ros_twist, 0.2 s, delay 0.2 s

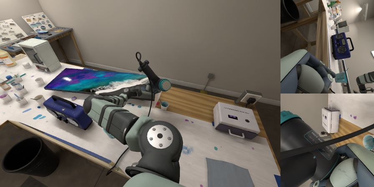R 147 -672 1103, -49 -66 57, -77 2 -64, 60, tips 12 6 104, 18 84 106, 3 72 105, -12 69 104. L 276 96 954, -7 -90 42, -86 27 44, 0, tips 18 -37 68, 15 -39 104, 5 -37 62, -9 -34 55. Base. Head -71 44. Camera 59 -110 1566, 25 -67 -70, -94 -33 -2

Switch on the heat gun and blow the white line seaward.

right_twist: {linear: {x: 0.017, y: 0.009, z: 0.151}, angular: {x: 0.04, y: 0.02, z: 0.02}}
right_gripper: {position: 0.044}
right_thumb: {thumb_x: 0.000, thumb_y: 0.000, thumb_z: 0.000}
right_index: {index_x: 0.000, index_y: 0.000, index_z: 0.000}
right_middle: {middle_x: 0.000, middle_y: 0.000, middle_z: 0.000}
right_ring: {ring_x: 0.000, ring_y: 0.000, ring_z: 0.000}
left_twist: {linear: {x: 0.000, y: 0.000, z: 0.000}, angular: {x: 0.00, y: 0.00, z: 0.00}}
left_gripper: {position: 0.000}
left_thumb: {thumb_x: 0.000, thumb_y: 0.000, thumb_z: 0.000}
left_index: {index_x: 0.000, index_y: 0.000, index_z: 0.000}
left_middle: {middle_x: 0.000, middle_y: 0.000, middle_z: 0.000}
left_ring: {ring_x: 0.000, ring_y: 0.000, ring_z: 0.000}
cmd_vel: {linear: {x: 0.000, y: 0.000}, angular: {z: 0.00}}
head: {pan: 0.00, tilt: 0.00}
